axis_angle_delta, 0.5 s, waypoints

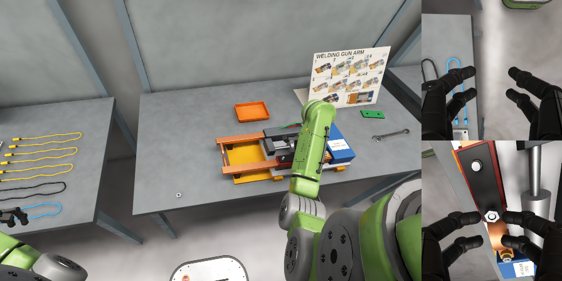R 464 -442 108, -4 -17 -99, 97 -22 0, 25, tips 19 -20 131, 18 21 131, -18 20 130, -18 -20 130. L 303 534 183, 0 0 -100, -100 0 0, 45, tips 18 31 147, 18 -30 147, -18 -30 147, -18 30 147. Base. Head -9 54. Camera 105 -11 806, 57 -9 -81, -15 -99 0

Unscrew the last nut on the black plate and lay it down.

right position: -1.0 0.6 0.0; rotation: 0.00 0.00 -1.00 37.5; gripper: 1.0; thumb: 0.0 0.6 0.0; index: 0.0 -0.9 0.0; middle: 0.0 -0.7 0.0; ring: 0.0 0.9 0.0
left position: 0.0 0.0 0.0; gripper: 4.5; thumb: 0.0 0.0 0.0; index: 0.0 0.0 0.0; middle: 0.0 0.0 0.0; ring: 0.0 0.0 0.0
base: 0.0 0.0 0.0
